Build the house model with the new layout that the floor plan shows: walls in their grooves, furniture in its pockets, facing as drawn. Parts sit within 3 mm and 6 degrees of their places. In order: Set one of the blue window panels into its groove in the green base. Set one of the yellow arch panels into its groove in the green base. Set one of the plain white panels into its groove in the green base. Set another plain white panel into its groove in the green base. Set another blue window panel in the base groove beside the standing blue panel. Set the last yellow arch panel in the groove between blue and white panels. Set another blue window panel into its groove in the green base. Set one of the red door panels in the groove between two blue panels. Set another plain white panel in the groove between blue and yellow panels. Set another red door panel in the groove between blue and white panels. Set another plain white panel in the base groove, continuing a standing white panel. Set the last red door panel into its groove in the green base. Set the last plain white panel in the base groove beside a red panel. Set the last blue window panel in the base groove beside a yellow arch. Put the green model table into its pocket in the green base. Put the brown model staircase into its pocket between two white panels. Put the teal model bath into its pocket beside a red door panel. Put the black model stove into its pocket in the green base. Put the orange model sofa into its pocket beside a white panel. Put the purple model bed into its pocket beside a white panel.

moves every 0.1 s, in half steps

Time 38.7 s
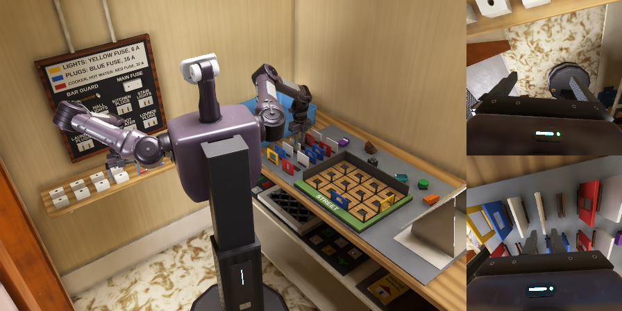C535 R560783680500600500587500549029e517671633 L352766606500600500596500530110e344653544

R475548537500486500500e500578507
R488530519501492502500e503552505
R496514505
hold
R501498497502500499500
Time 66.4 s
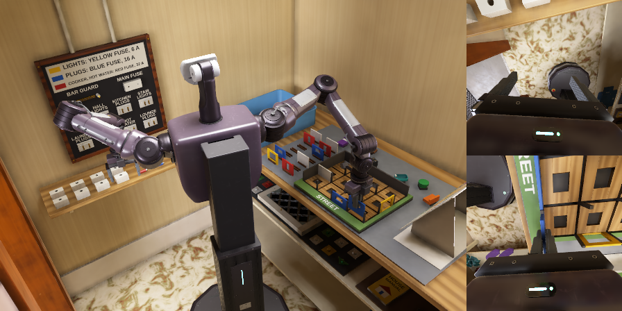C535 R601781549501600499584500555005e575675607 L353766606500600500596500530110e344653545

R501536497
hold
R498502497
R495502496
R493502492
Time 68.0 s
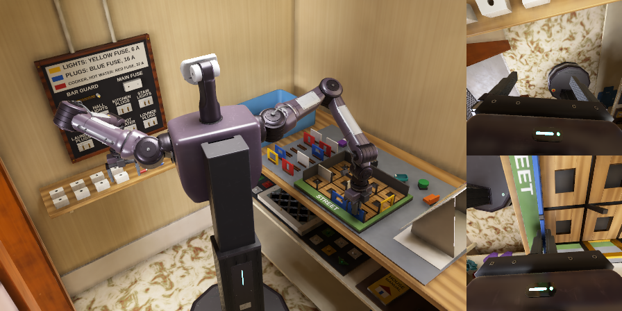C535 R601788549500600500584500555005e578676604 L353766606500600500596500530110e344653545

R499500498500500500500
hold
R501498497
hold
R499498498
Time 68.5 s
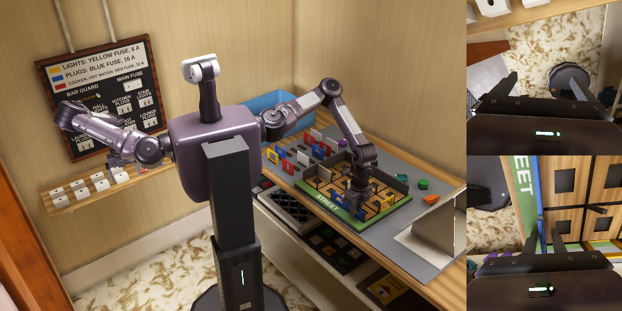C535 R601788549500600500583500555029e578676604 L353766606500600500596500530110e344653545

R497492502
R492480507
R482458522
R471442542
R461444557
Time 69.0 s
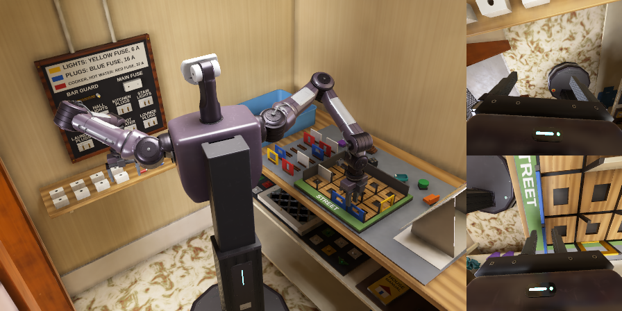C535 R596778556500600500584500555029e571672611 L353766606500600500596500530110e344653545

R456456567
R453476571
R452492569
R452498569
R453500571
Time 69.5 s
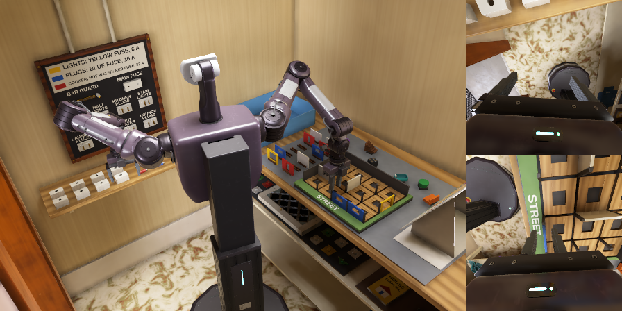C535 R583774576500600500584500555029e549664625 L353766606500600500596500530110e344653545

R453500571
R453500571
R453500571
R453498571
R453498571e418470499
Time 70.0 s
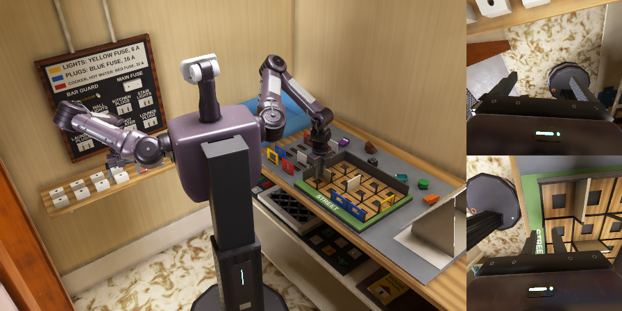C535 R569774597500600500584500555029e525657629 L352766606500600500596500530110e344653545

R453500571e424472493
R454500573
R453498571
R453498571
R454500573
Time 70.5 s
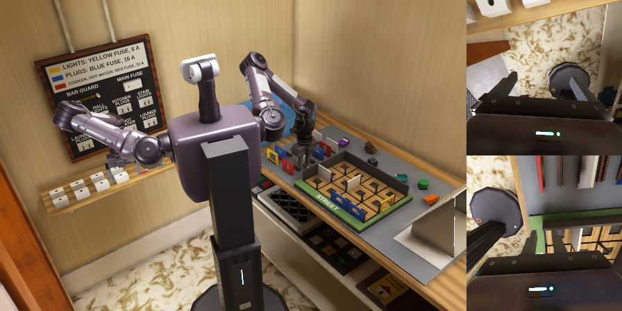C535 R556774617500600500584500555029e506652626 L352766606500600500596500530110e344653544

R456500572
R455500570e460488484
R453498571e466488485
R454498573e470494488
R456500572e474500492
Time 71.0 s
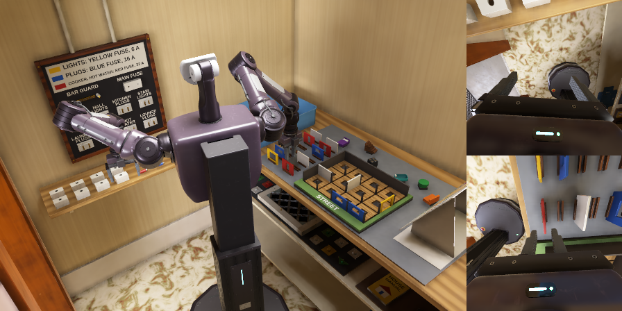C535 R543774637500600500584500555029e495649622 L352766606500600500596500530110e344653544

R453504571e481506495
R453516571e488514503
R456528572e484538512
R458544571e480556518
R459556565e481568520
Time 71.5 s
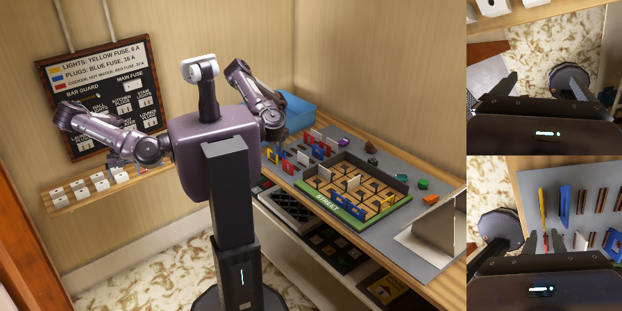C535 R530782658500600499584500555029e490656623 L352766606500600500596500530110e344653544

R467556551e487564517
R476548535e488556511
R488530519e491546508
R497514506e492526502
hold
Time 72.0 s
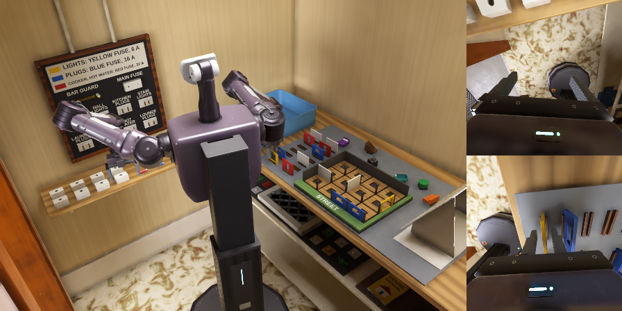C535 R525791665500600500583500555029e486669626 L352766606500600500596500530110e344653544

hold
R502498499
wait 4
R503500498
hold
hold
hold
R502498499500500500471
hold
hold
hold
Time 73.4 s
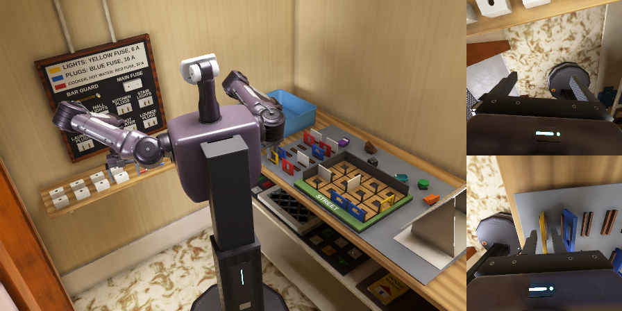C535 R525791665500600500583500555026e486670626 L352766606500600500596500530110e344653544

hold
hold
hold
hold
R501494497
R502486496
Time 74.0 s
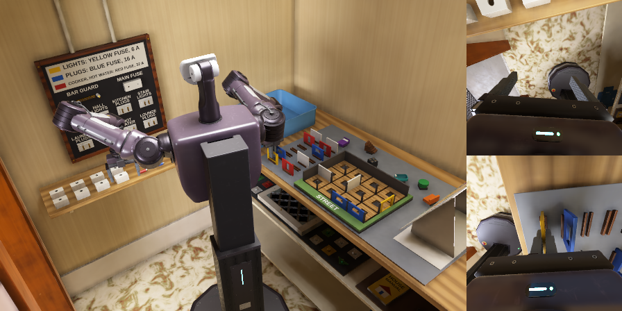C535 R525791665500600500583500555005e486669626 L352766606500600500596500530110e344653544

R505468493500502500500
R513442486500506500500
R522422474500514500500
R533414458500522500500
R542426445500528500500
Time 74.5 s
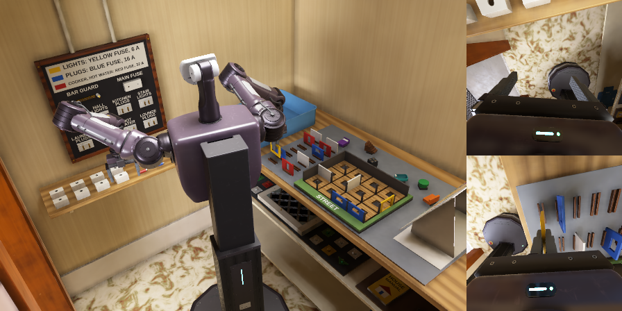C535 R530774659500600500589499546005e484658621 L352766606500600500596500530110e344653544

R547446441498530501500
R549468441498532501500e519470496
R548488442500532500500e524480502
R548498442500532500500
R549500441500532500500
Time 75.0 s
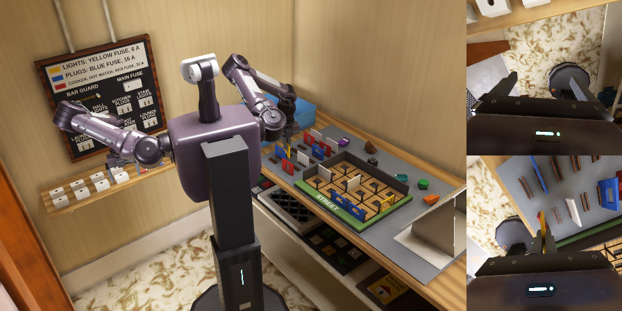C535 R542766643500600500599500517005e489650620 L352766606500600500596500530110e344653544

R549500441500532500500
R548500440500530500500
R548500440499530498500
R547500441499532498500
R547500441498532501500
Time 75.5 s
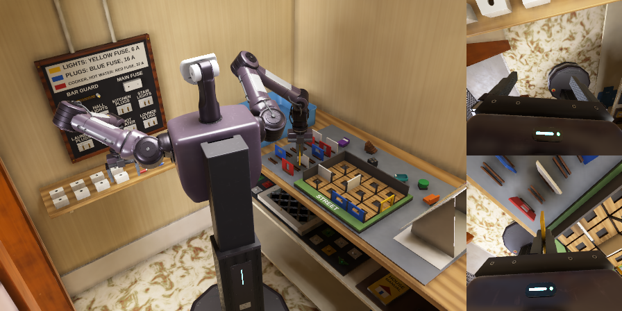C535 R555766627500600500599500486005e498649623 L352766606500600500596500530110e344653544

R547500441500532500500e552496509
R549500441500532500500
R548498440500530500500
R547498441500530500500
R547500441498532501500
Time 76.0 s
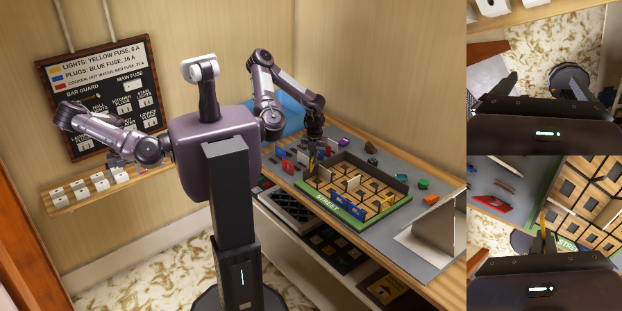C535 R569766611500600500590500457005e514649626 L352766606500600500596500530110e344653544

R547500441497532502500
R547498441497532502500
R547498441497532502500
R548498442495530503500
R548498442495530503500
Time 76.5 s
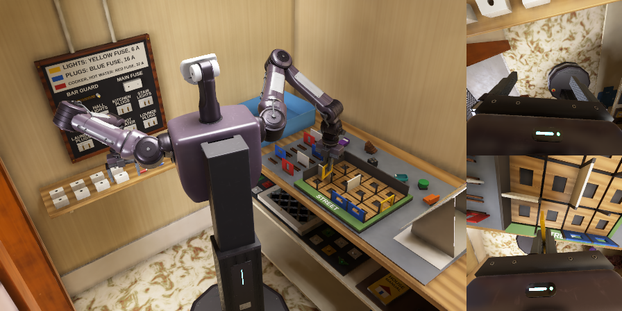C535 R582766595497600497573500432005e533651625 L352766606500600500596500530110e344653544

R546498443496530505500
R540498449496528505500
R531498461498520504500
R518500476497512502500
R509506488498506501500e517500493
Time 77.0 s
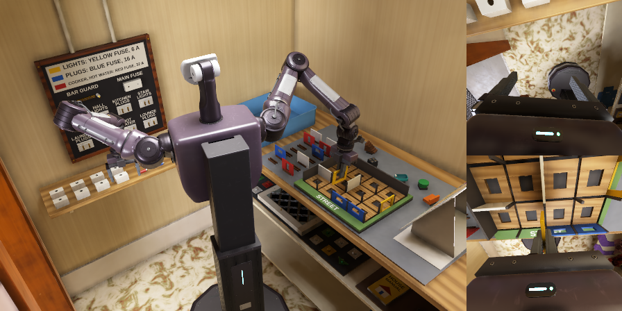C535 R591766583492600494556500417005e547654622 L353766605500600500596500530110e344653545

R502510496498502501500
R499512498
R501510497
R501506497
R499504498
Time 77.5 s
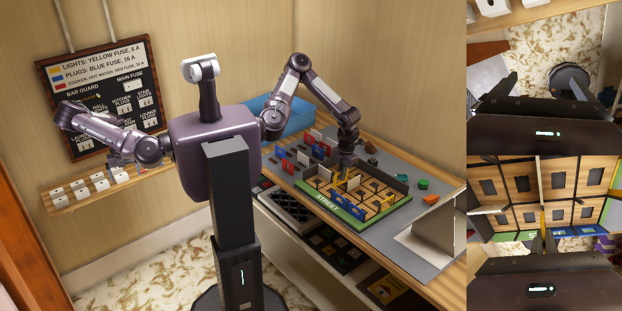C535 R592769583491599493555499417005e549654621 L353766606500600500596500530110e344653545

hold
hold
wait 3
R498498497
hold
hold
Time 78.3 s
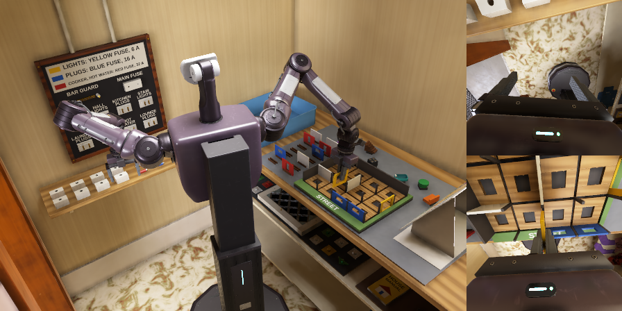C535 R591769583491599493555499417005e549654621 L353766606500600500596500530110e344653545

hold
R500508500
R501516502503500501500
R504512502
R504506500501500497500
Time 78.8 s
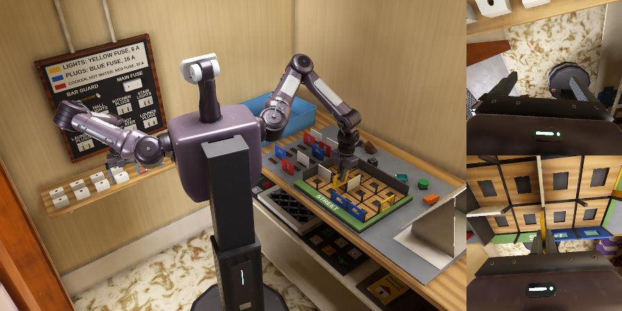C535 R592772584491599495555500417005e551656620 L353766606500600500596500530110e344653545

R500524496504500491500
R494548494510500485500
R496560493509500488500
R499558494
R500536496502500499500
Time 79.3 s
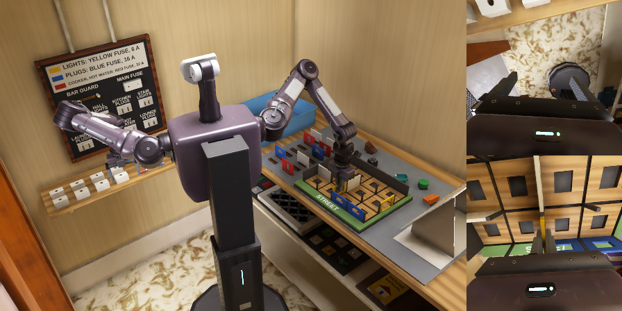C535 R591785583499600500555500417005e556661620 L353766606500600500596500530110e344653545

R499512498
R497500499
R497498502
R495498503
R494500506
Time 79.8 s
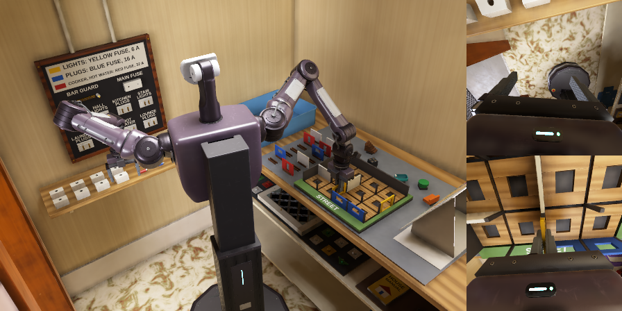C535 R591786583500600500555500417005e556662620 L353766606500600500596500530110e344653545

hold
R497502502
R499510498
R501516495
hold
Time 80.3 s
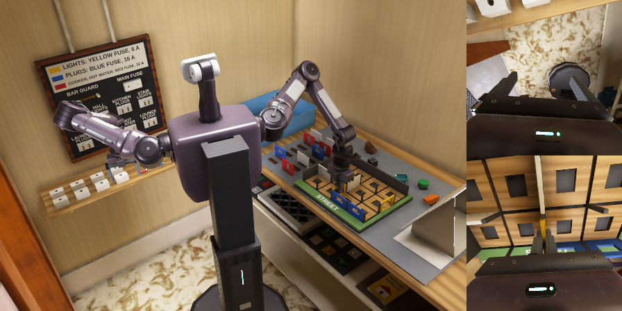C535 R591788583500600500555500417005e557663619 L353766606500600500596500530110e344653545

hold
hold
hold
R499500498500500500524
hold
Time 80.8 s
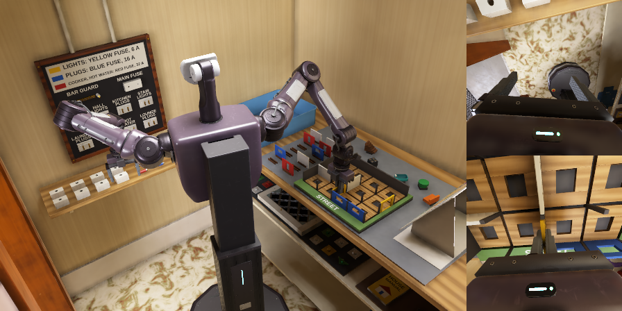C535 R591788583500600500555500417005e558663619 L353766606500600500596500530110e344653545

hold
hold
hold
hold
R501492497
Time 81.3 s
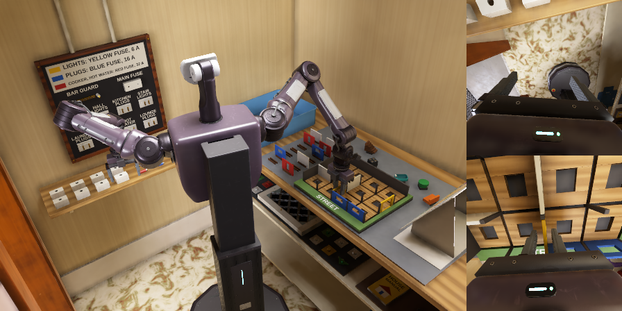C535 R591788583500600500555500417029e558663619 L353766606500600500596500530110e344653545

R501480497
R498462501
R494438506500498500500
R487436517500490500500
R475458533500482500500
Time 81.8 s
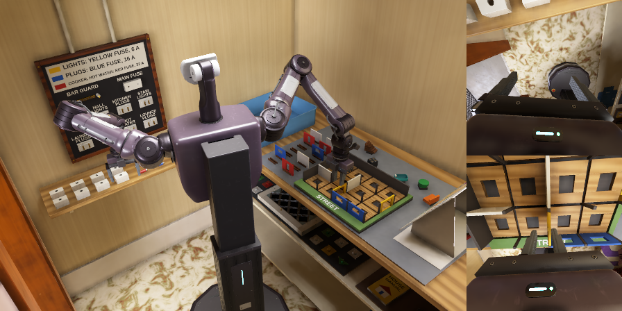C535 R589775586500600500560500420029e550657622 L353766606500600500596500530110e344653545

R468478549500474500500
R462492561500468500500
R459498565500466500500
R457500566500466500500
R455500565500464500500e437488507
